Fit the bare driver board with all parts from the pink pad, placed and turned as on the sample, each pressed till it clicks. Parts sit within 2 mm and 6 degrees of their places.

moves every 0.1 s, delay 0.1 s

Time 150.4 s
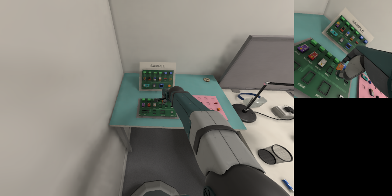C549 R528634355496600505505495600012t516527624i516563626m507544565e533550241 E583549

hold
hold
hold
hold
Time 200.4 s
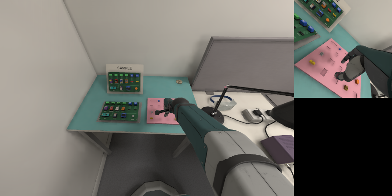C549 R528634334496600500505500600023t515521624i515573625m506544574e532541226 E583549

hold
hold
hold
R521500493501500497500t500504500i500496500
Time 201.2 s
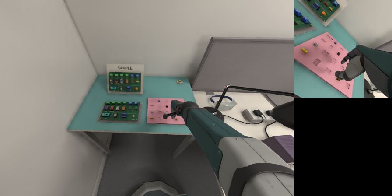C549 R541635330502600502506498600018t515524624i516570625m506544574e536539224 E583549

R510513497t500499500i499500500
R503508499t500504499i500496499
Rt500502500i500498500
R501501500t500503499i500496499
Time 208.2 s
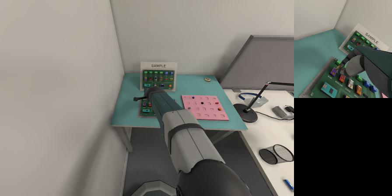C549 R497634356484599506502495600002t515534625i516557626m506545565e523553243 E583549

R498507500
R500506500
R500504500
hold
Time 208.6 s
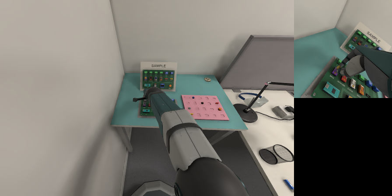C549 R497636356484599505502495600002t515534625i516557626m506545565e523554244 E583549

hold
hold
R500502499499500500500
R500504500498501500500
R500505500
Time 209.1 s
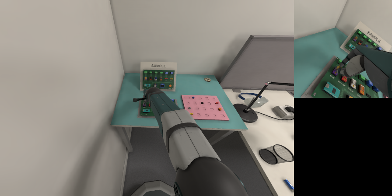C549 R497637356484599504502496600002t515534625i516557626m506545565e522554244 E583549

R500503500500500500500
R500501500
hold
hold
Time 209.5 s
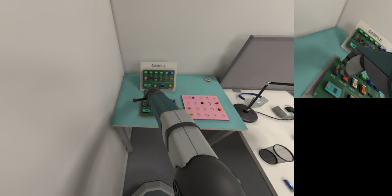C549 R497638356484599503503497600002t515534625i516557626m506545565e522555245 E583549

hold
Rt500504499i501496499
Rt500499500i500499500
Rt500498500i500502500
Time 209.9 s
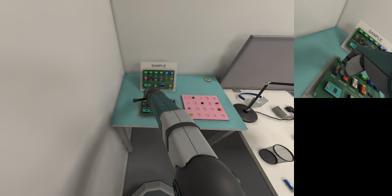C549 R497638356484599503503497600002t515534625i516557626m506545565e522555245 E583549

Rt500496500i499504500
Rt500493499i499509499m500500502
Rt500495499i499507499m500499505
Rt500499500m500500504
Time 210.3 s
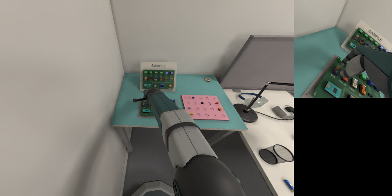C549 R497638356484599503503497600009t515530625i515561626m506545565e522555245 E583549

Ri500501500m500498504
R500497499t500502500i500499500m500499504
R500492499
R499490495499501501500m500500502
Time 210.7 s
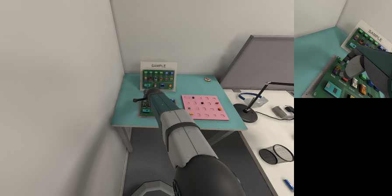C549 R497638356484599503503497600011t515529625i515565625m506543571e522555245 E583549

R498493488497502502500m500500502
R498497486497502502500
R499499492
hold
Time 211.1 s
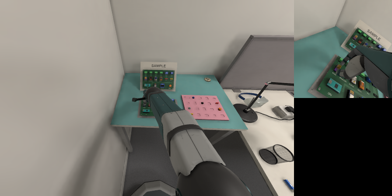C549 R496635353482598501505500600010t515529624i515564625m506543574e523552242 E583549

R500501500
hold
hold
R500503499
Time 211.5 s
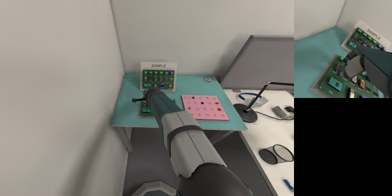C549 R496635352482598501505500600010t515529624i515564625m506543574e523552242 E583549

R499506499
R499511498
R500515498
R499518497
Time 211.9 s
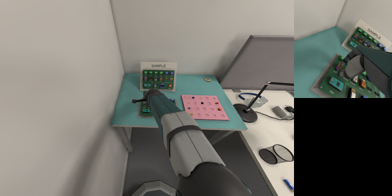C549 R496637352482598502505499600009t515529624i515563625m506543574e522552242 E583549

R499519497
R499520496i500502501
R499518497i499503501
R499508498i499503502
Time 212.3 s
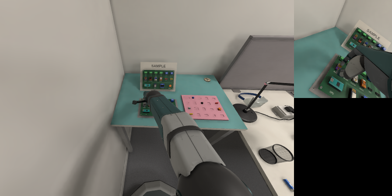C549 R496638353481598505505496600009t515529624i516562624m506543574e522552243 E583549

R498497499i499504502
R499492500
R499490500
R499492500i500499500
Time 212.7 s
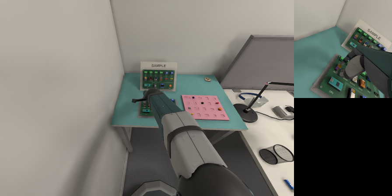C549 R496635352482598501505500600010t515529624i515566626m506543574e523552241 E583549

Ri500498499
hold
hold
hold
B506500500
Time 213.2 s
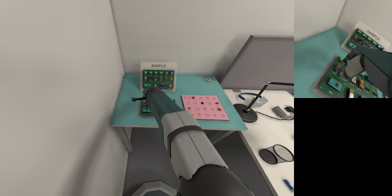C549 R496634352482598501505500600009t515529624i515564625m506543574e523551241 E583549

B518500500
B531500500
B542500500
B552500500
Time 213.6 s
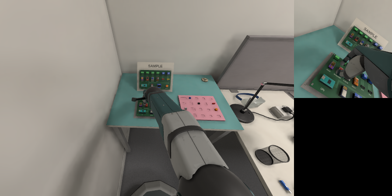C549 R496634352482598501505500600009t515529624i515564625m506543574e520551241 E583549

B560500500
B564500500
B566500501
B565500501
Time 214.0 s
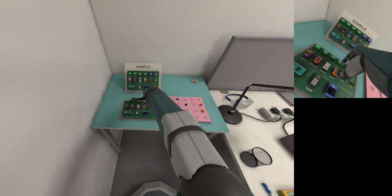C549 R496634352482598501505500600009t515529624i515564625m506543574e519551241 E583549

B562500501
B555500500
B546500500
B536500500
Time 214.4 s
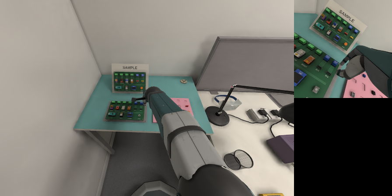C549 R495634352482598501505500600009t515529624i515564625m506543574e520551241 E583549

B524500500
hold
hold
hold
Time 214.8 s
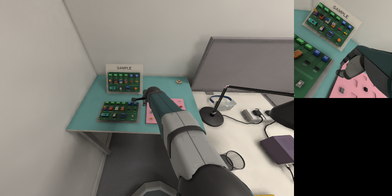C549 R495634352482598501505500600009t515529624i515564625m506543574e522551241 E583549

hold
hold
hold
R520500500500500498500t500499500i500501500
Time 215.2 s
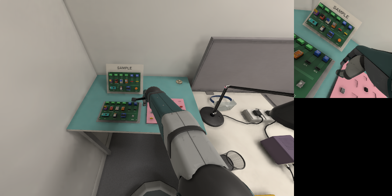C549 R496634352482598501505500600009t515529624i515564625m506543574e523551241 E583549

R541500501501501495500
R550499502501501495500
R550499502501501494500
R550500502501501494500
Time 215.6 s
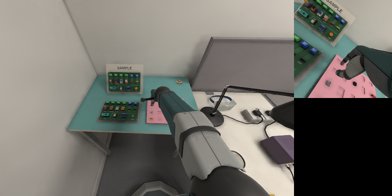C549 R511634352488599502506499600010t515529624i515564625m506543574e527550240 E583549

R550501501501500494500
R545508501500500494500
R537515501500499494500
R523516501
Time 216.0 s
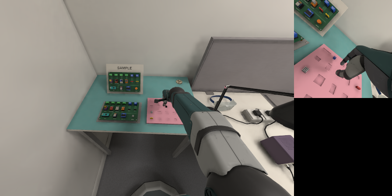C549 R531636353496600503506498600011t515529624i515564625m506543574e533550240 E583549

R509513500
R502508499
R501503500
hold
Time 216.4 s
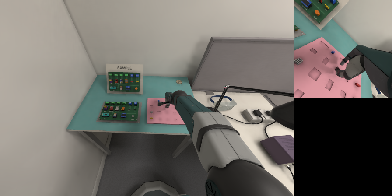C549 R534641353499600503505497600011t515529624i515564625m506543574e535552242 E583549

R500500500
hold
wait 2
R500506499
R500511499
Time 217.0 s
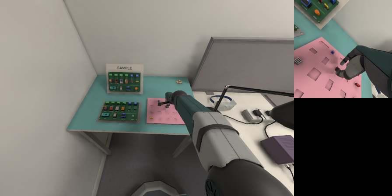C549 R535641353499600503505497600011t515529624i515564625m506543574e535552242 E583549

R500510500
R500505500
R500502499
hold
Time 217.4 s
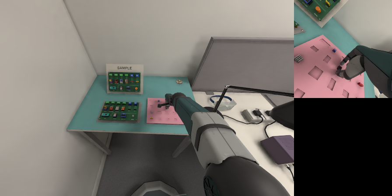C549 R535644353499600503505497600010t515529624i515564625m506543574e535553244 E583549

hold
Rt500504500i500496500
hold
Rt500504500i500496500
Rt500504500i500496500
